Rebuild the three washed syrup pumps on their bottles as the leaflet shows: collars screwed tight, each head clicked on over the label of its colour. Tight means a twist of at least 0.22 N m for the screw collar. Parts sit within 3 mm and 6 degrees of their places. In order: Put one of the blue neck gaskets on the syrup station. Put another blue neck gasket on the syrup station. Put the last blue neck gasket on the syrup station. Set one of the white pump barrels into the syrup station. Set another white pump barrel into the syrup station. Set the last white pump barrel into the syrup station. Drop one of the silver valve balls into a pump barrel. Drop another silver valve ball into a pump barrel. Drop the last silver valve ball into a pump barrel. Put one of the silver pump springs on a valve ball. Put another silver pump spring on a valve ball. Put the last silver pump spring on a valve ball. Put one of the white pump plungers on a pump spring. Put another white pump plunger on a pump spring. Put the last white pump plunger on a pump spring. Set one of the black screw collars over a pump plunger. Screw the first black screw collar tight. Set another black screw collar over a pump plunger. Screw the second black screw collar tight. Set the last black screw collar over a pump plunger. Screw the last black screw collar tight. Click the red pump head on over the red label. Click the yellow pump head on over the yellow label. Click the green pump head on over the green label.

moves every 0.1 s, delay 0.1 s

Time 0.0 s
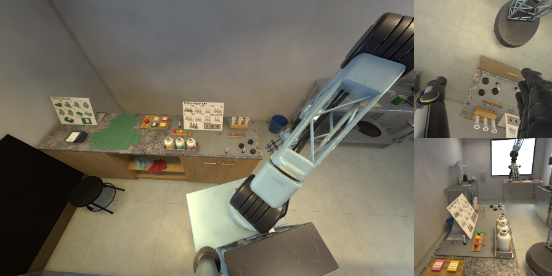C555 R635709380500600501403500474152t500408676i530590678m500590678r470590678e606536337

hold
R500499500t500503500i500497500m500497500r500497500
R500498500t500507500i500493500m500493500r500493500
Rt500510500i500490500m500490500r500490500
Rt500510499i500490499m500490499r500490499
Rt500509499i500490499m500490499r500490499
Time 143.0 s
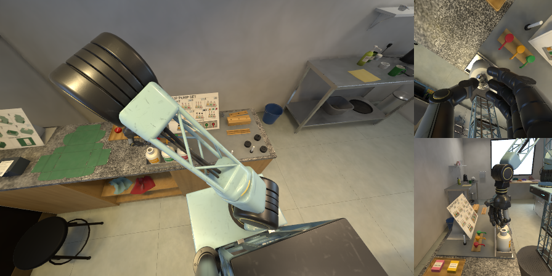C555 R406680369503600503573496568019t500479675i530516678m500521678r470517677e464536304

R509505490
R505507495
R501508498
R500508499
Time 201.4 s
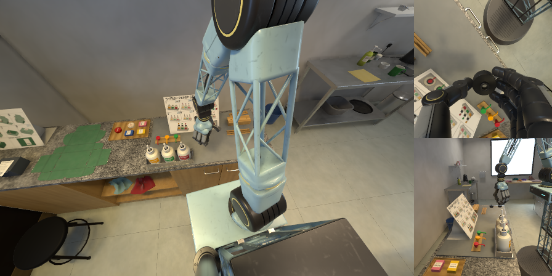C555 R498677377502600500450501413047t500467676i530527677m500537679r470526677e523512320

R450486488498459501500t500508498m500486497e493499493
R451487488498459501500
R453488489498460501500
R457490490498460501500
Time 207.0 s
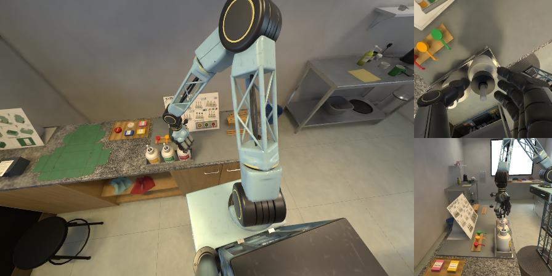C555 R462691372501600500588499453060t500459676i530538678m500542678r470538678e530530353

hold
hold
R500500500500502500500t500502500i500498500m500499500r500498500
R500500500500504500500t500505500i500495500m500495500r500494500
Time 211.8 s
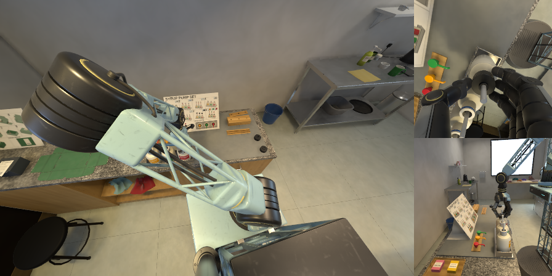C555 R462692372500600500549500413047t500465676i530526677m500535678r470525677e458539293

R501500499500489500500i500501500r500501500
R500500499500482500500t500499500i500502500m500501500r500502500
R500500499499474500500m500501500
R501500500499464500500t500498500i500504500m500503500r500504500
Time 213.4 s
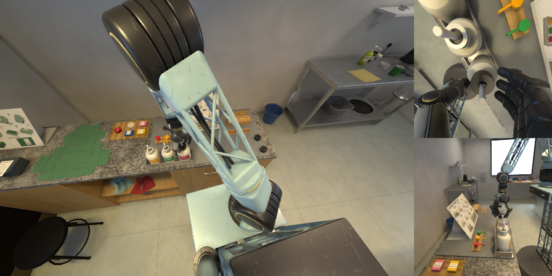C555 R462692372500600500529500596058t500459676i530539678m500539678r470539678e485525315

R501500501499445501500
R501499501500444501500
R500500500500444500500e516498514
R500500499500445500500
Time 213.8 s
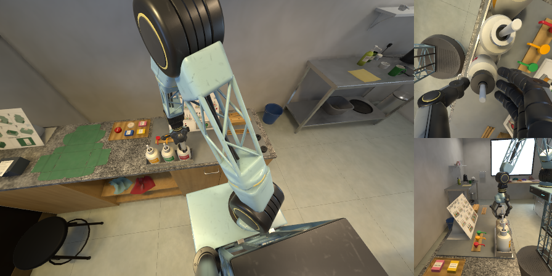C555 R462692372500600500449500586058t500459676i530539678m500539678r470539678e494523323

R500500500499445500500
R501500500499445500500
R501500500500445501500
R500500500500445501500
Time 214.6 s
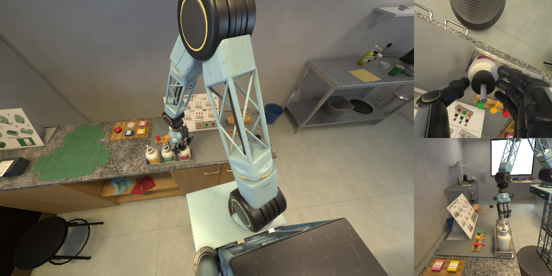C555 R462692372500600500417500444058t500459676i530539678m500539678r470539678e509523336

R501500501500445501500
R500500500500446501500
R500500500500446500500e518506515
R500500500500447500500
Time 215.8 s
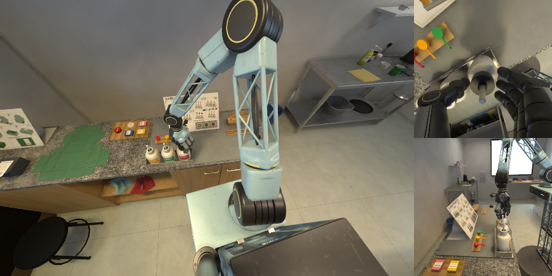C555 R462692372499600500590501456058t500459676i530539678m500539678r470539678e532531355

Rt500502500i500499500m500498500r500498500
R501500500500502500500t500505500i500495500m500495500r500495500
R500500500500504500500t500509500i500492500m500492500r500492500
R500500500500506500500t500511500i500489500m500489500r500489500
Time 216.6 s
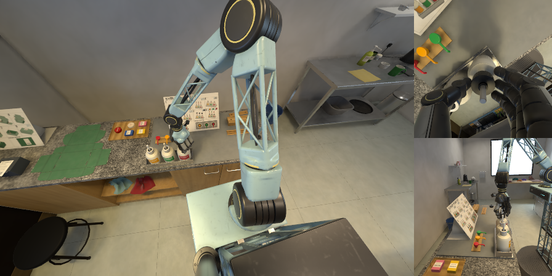C555 R462692372500600500581500442048t500464676i530532678m500535679r470532678e530531354

R501500499500547500500t500508498i500497499m500493499r500497499
R501499499500552500500e477489480
R500499499500553500500
R500500499500554499500
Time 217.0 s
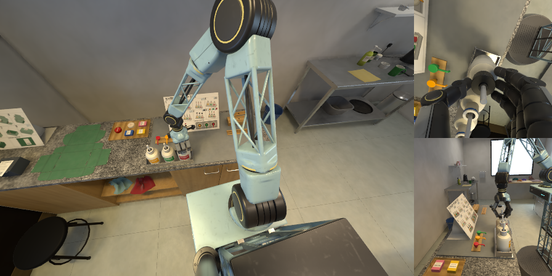C555 R462692372499600500531500405047t500465676i530531677m500535678r470530677e523527347

R500500500500555499500i500499500r500499500
R499499499500555500500
R499499499501555500500i500499500
R500500500500555499500
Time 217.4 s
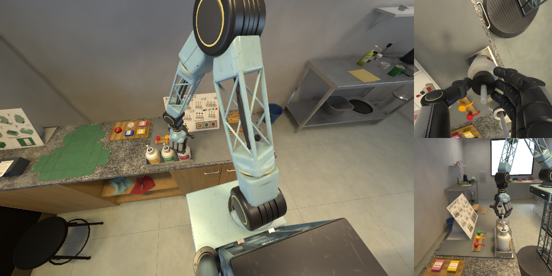C555 R462692372499600499453499412047t500465676i530530677m500535678r470529677e514525341

R499500500500556499500
R499500500500556500500
R499500500501555500500m500492498
R500500501500555499500
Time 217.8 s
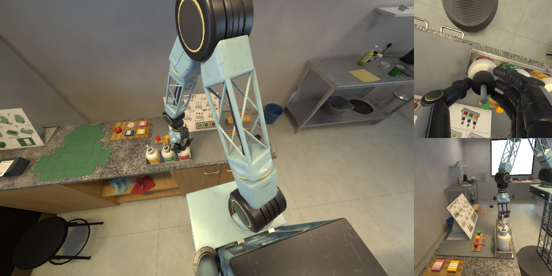C555 R462692372499600499403499475047t500465676i530529677m500535678r470529677e506523334

R500500501500556499500e478500481
R500500501500556499500
R500500501501556499500
R500500501500556500500
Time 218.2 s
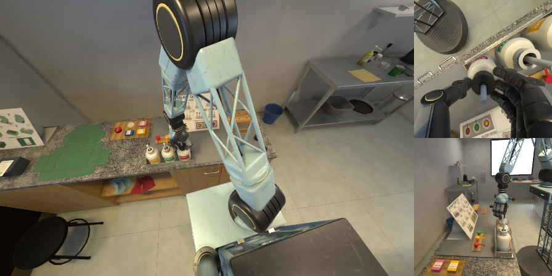C555 R462692372499600500416500554047t500465676i530529677m500535678r470529677e498523327

R501500501500555500500
R501500501500555499500
R501500501500556499500
R501500501500556499500
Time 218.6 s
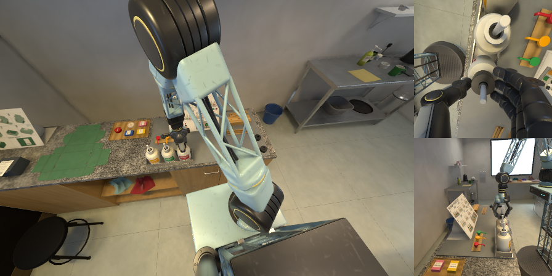C555 R462692372499600500481500598047t500465676i530529677m500535678r470529677e490524320

R501500501500555499500e476505481
R501500501500554499500t500509498m500493499
R501500500501554500500
R501500500501553500500
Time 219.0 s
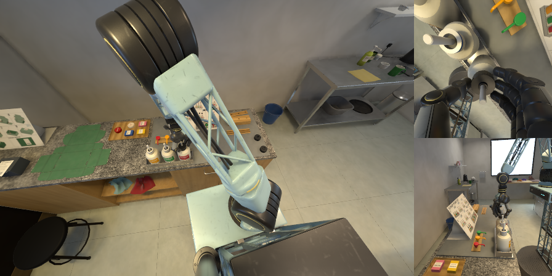C555 R462693372500600499559501581047t500465676i530529677m500534678r470529677e481526313

R501500500500553499500
R501500501500552499500
R501500500500551500500
R501500500500551500500e477513481
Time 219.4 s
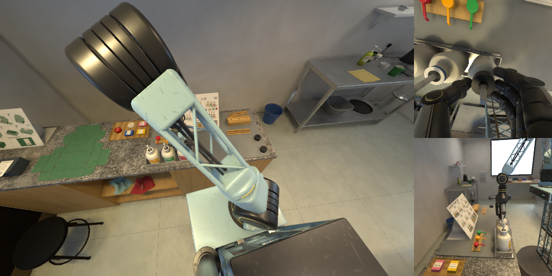C555 R462693372500600500599500516046t500465676i530529677m500535678r470529677e473530306

R501500500500551500500
R501500499500550499500
R501500499500549500500
R501500499500547500500
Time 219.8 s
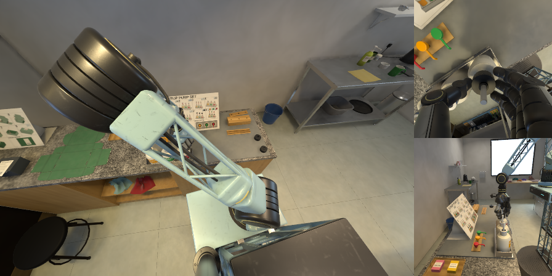C555 R462693372500600500583500445046t500465676i530529677m500535678r470529677e463535298

R501500499500532500500
R501500499500514500500
R501500499
hold
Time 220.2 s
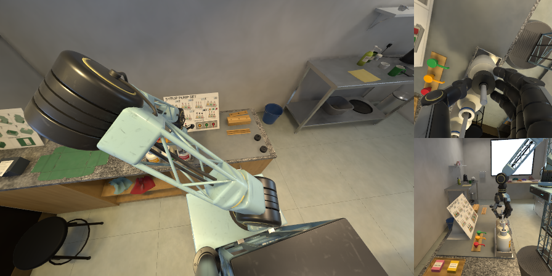C555 R462693372499600500548500412046t500465676i530529677m500535678r470529677e458539294

Rt500506499m500493499
R500500499500497500500t500503499m500497499
R500500499500495500500t500499500m500501500
R500500499500493500500i500501500r500501500
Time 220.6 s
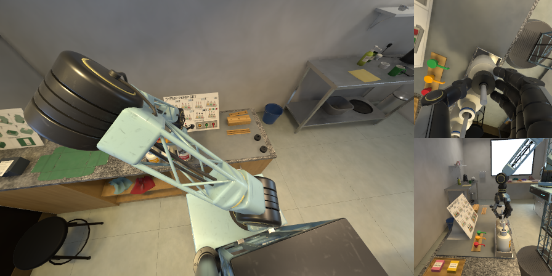C555 R462693372499600500549500413047t500465676i530529677m500535678r470529677e458539294

R501500499500491500500t500499500i500502500m500501500r500502500
R501500500500484500500t500499500m500501500e503497504
R501500500500476500500t500498500i500503500m500503500r500503500
R500500500500465500500t500495500i500507500m500505500r500507500
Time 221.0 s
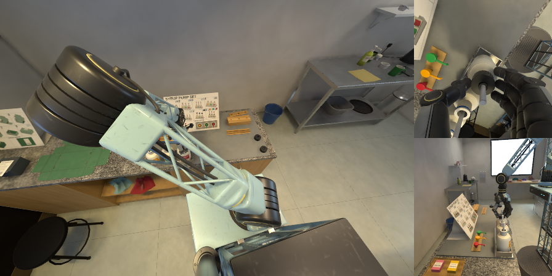C555 R462693372499600500562500421050t500463676i530531677m500536678r470530677e459538295

R500500500500456500500t500495500i500507501m500503500r500507501
R501499501500451500500t500497500m500501500r500506501
R500499500500450500500i500503501m500499500
R500500500500449500500r500502500
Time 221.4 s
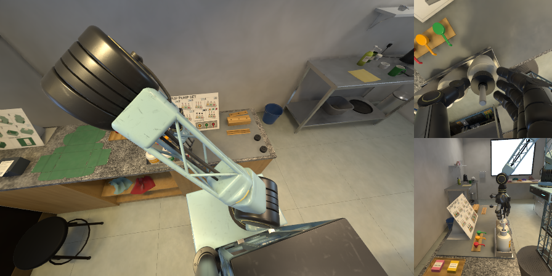C555 R462693372500600500595500470058t500459676i530537678m500540678r470537678e466533301

R501500500500449500500
R501499500499448500500
R500499500499448501500e520492516
R500500500500447501500
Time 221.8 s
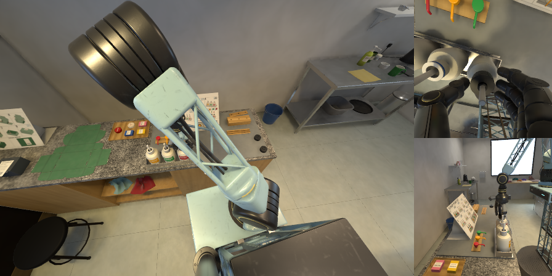C555 R462693372500600500590500544057t500459676i530538678m500539678r470539678e475528309

R500500500500446500500
R501499500500445500500
R500499500499445500500
R501500500499445500500
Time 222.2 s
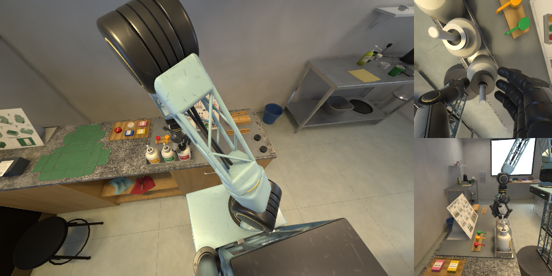C555 R462693372500600500531500595057t500459676i530538678m500539678r470539678e483525315

R500500500500445501500
R500500500500445501500
R501499500499445500500
R500500500499445500500
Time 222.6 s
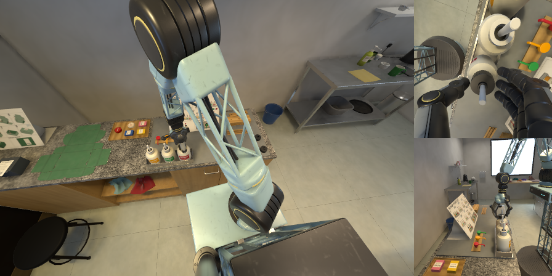C555 R462693372500600500452499588057t500459676i530538678m500539678r470539678e492524323

R500500500500445500500
R501500500500445501500
R501499500499445501500
R500500500499446500500e517501515
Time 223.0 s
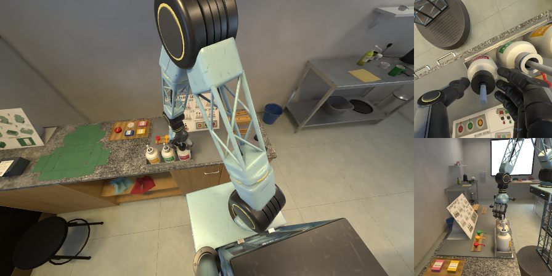C555 R462693372500600500403500525057t500459676i530538678m500539678r470539678e500523330

R500500500500446500500
R500500499500445500500
R501500500500445500500
R501500501500445501500
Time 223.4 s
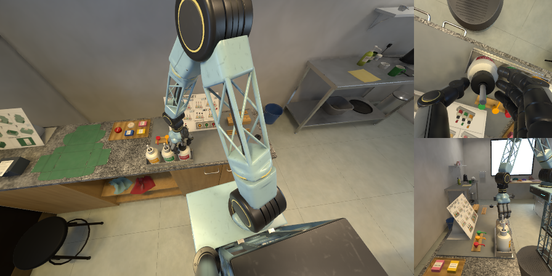C555 R462693372500600500415500447057t500459676i530538678m500539678r470539678e508524336

R500500500500445501500
R500500500500445500500
R500500500500445500500
R500500500499445500500e520507517
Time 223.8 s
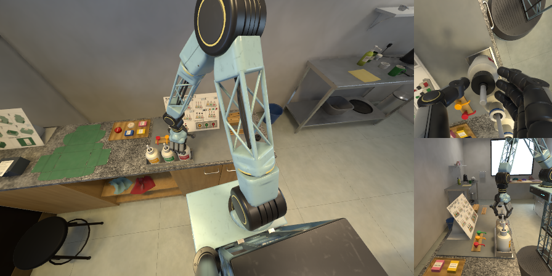C555 R462693372500600500480500402057t500459676i530538678m500539678r470539678e517526343

R500500500499446500500
R500500500500447500500
R500500501500448501500
R500500500500452501500
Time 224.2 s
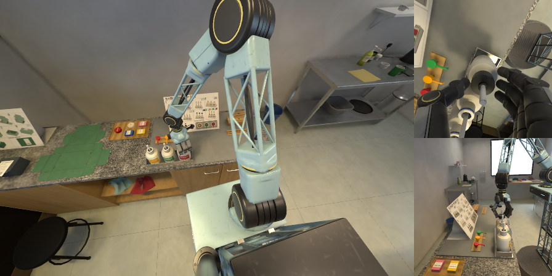C555 R462693372500600500557500418057t500459676i530538678m500539678r470539678e525529350

R500500500500469500500
hold
hold
hold
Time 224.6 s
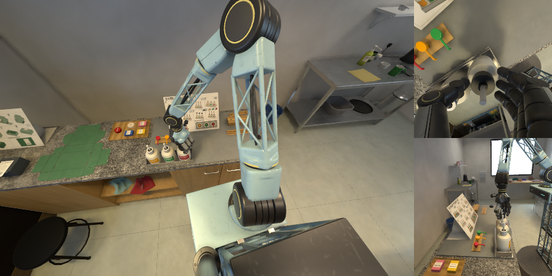C555 R462693372500600500588500453057t500459676i530538678m500539678r470539678e531532355

R501500500500502500500t500502500i500498500m500498500r500498500
R500500500500504500500t500505500i500494500m500494500r500495500
R500500500500507500500t500509500i500491500m500491500r500492500
R500500500500510500500t500511500i500489500m500489500r500489500
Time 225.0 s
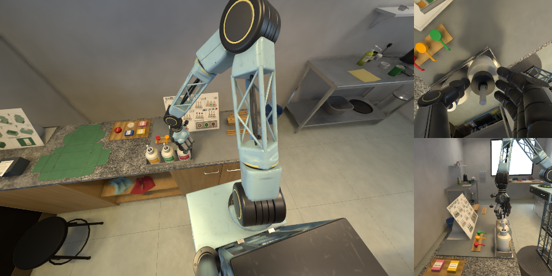C555 R462693372500600500587500450054t500460676i530537678m500537678r470537678e530531355

R500500500500517500500t500505500i500495500m500500499r500495500
R500500500500526500500t500499500i500495500r500495500
R501500499500538500500t500504499i500499500m500495499r500499500
R501500499500548500500t500511497i500496499m500490499r500496499
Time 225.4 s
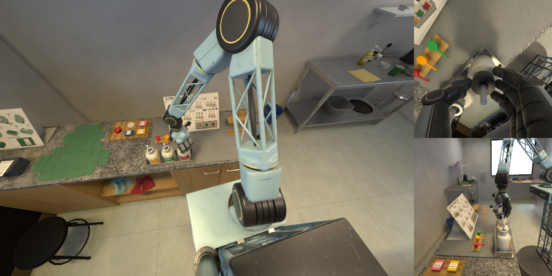C555 R462693372500600500571500430049t500464677i530528678m500536678r470529678e528530353

R500500500500553500500t500518495i500494498m500488498r500494498
R500500500500555500500t500519495i500493498m500488498r500494498
R500500499500555500500i500494498m500487497r500495498e477492480
R500499498500555500500t500517495m500485497r500497499
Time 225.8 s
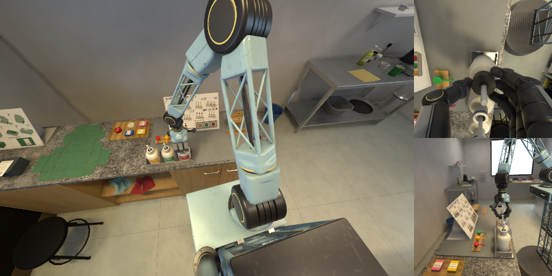C555 R462693372499600500505500400046t500467676i530522677m500535679r470523676e520527346

R499499498500555499500
R499500499500555499500
R499499499501555499500
R499499499501555499500
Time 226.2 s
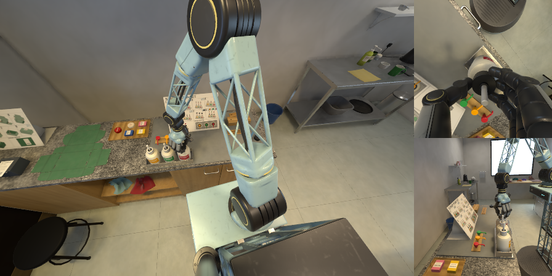C555 R462693372500600499431499428045t500467676i530520676m500535679r470522676e511524339

R498499499501555500500
R498499500500555500500
R498499500500555499500
R499499501500556499500
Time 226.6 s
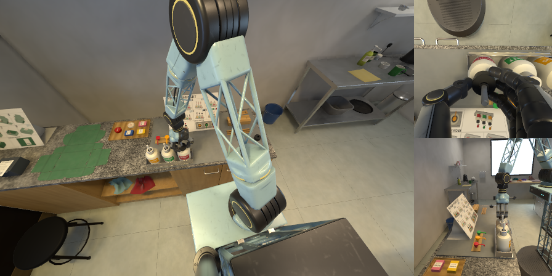C555 R463693372499600499400499501045t500467676i530520676m500536679r470522676e504523332

R499499501501556499500e476500481
R499499502501555499500
R499499502500555499500
R500499502500555499500
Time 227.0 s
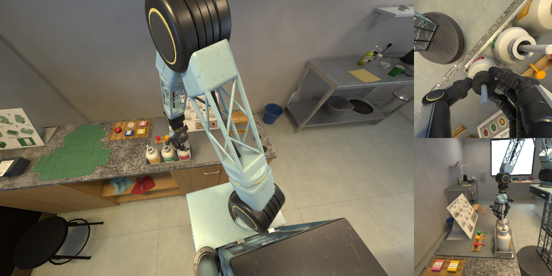C555 R462693372499600500432500574045t500467676i530520676m500535679r470522676e495523325

R500499502500555499500
R501499502500556500500
R501499502500556500500e478505481
R502499502500555499500
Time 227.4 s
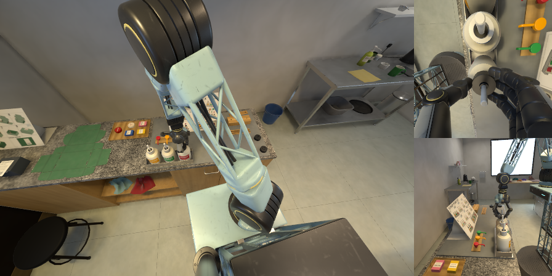C555 R462693372499600500507500600045t500467676i530520676m500535679r470521676e487525319

R502499502500554499500
R502499502500553500500
R503499501500553500500
R503499501499553500500
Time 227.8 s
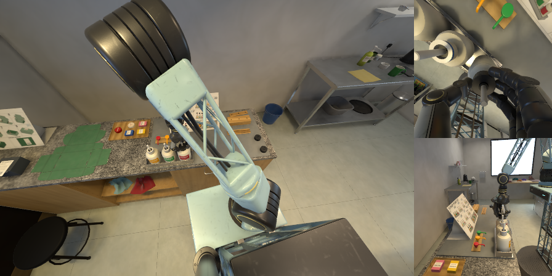C555 R462694372499600500577500564045t500467676i530519676m500535679r470521676e478527311

R502499501499552500500
R503499500500551500500
R502499499500550499500
R502499499500550499500e477514480
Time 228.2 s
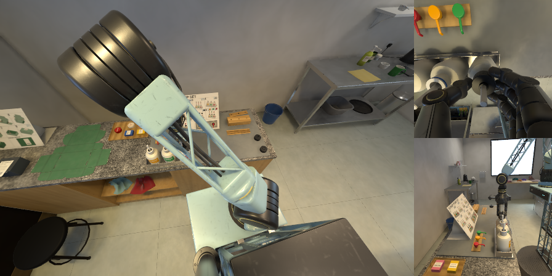C555 R462694372499600500600501493045t500466676i530519676m500535679r470521676e469531304

R502499499500550500500
R502499499500550500500
R502500499500547500500e480515484
R502500499500530500500
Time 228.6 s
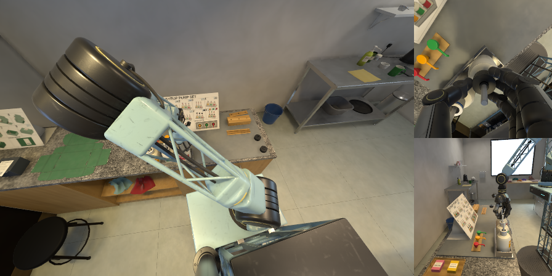C555 R462693372500600500570500429045t500467676i530518676m500536679r470521676e460537297

Ri500501501m500483496
hold
hold
hold
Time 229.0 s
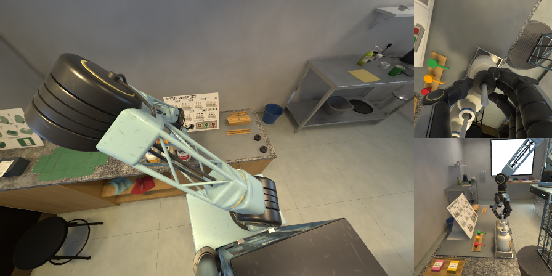C555 R462694372500600500550500413046t500467676i530518676m500536679r470522676e457540294

hold
hold
hold
hold
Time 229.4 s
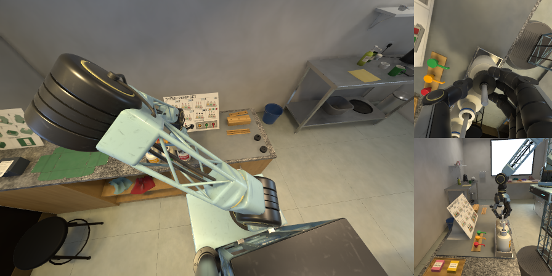C555 R462694372500600500550500413046t500467676i530518676m500536679r470522676e457540294

hold
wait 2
Rt500510498m500490498
Rt500502500m500498500r500499500
R502500498500501500500t500499500m500501500r500501500
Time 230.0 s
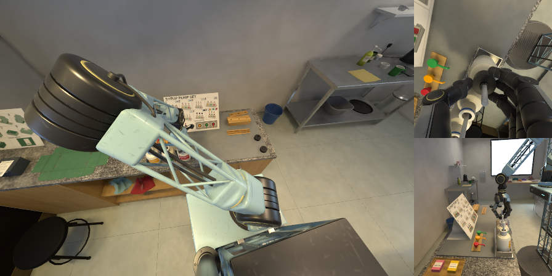C555 R462694372500600500550500413046t500467676i530518676m500536679r470521676e457540294

hold
Rt500500499i500502500m500501500r500502500
Rt500500499i500503500m500501500r500502500
Rt500497499i500506500m500504500r500505500
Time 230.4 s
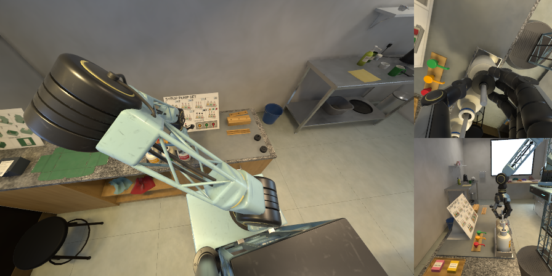C555 R462694372500600500549501413050t500464676i530519676m500538679r470523676e457540294

Rt500493499i500513501m500507499r500512501
Rt500489500i500519502m500509499r500516502
R500500500i500517501m500506499r500514502
Rt500496501m500502500r500509501
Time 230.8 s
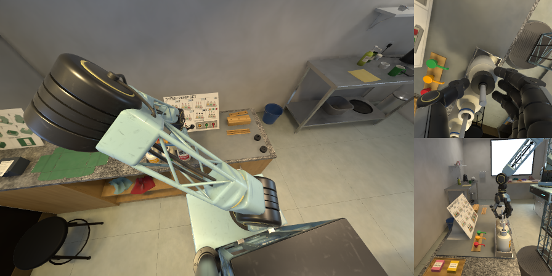C555 R462694372500600500549500413065t500457675i530534678m500545678r470535677e457540294

Ri500506500r500505500
Rt500501500m500498500
Rm500497500
R500498500
R500493500
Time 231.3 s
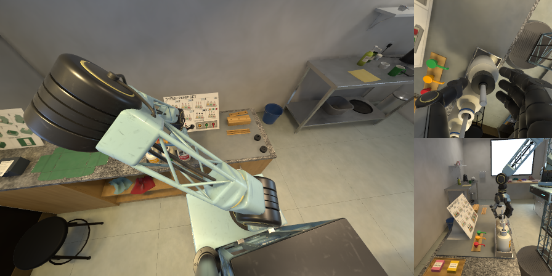C555 R462694372500600500549500413067t500455676i530542678m500545678r470542678e457540294

R502487500500499500500
R507480502500497500500
R517479505500492500500
R534487510500485500500
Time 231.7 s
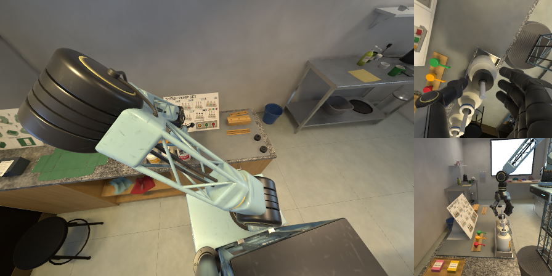C555 R463689372500600500551501414065t500455676i530542678m500543678r470542678e460536292

R549497515500480499500e523487528
R556503518500479499500e524490535
R557504517500480499500e526491536
R556504515500482500500e526493536
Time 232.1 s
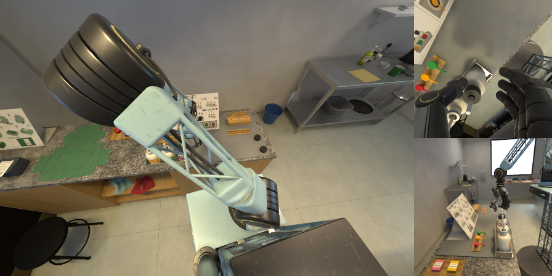C555 R481686378500600501571500430065t500455676i530542678m500543678r470542678e470530302

R555504516500483500500e527494535
R553505516500484499500e527496535
R553506515500485499500e527498534
R552505515500486499500e522501532
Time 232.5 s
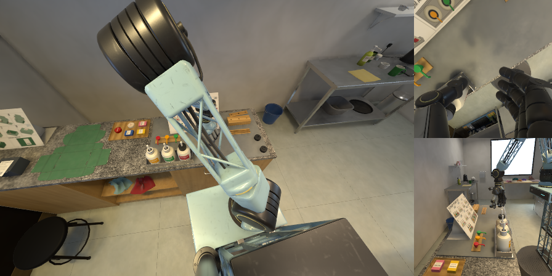C555 R505688385500600501587500450065t500455676i530542678m500543678r470542678e482527317

R551505515500486499500e521503531
R550506515500486499500e524503531
R550507514500486499500e529503531
R550507514500486500500e531503530
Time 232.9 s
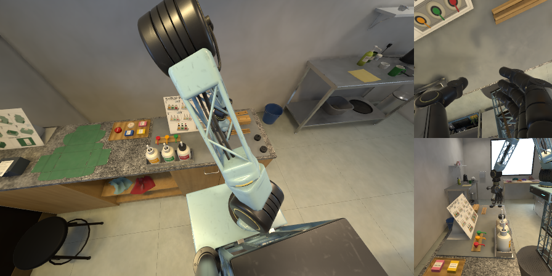C555 R526690391501600501595499470065t500455676i530542678m500543678r470542678e493528331

R550507515501486500500
R550508515501486499500
R551508515500485499500
R551509515500485499500
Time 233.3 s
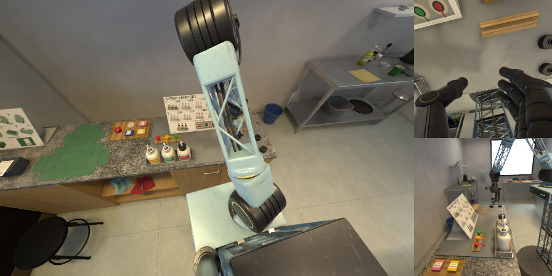C555 R547694398501600501600499490065t500455676i530542678m500543678r470542678e506530344

R552509515500485500500
R554510515500485500500
R555511516501484499500
R555513517501483499500e540515524
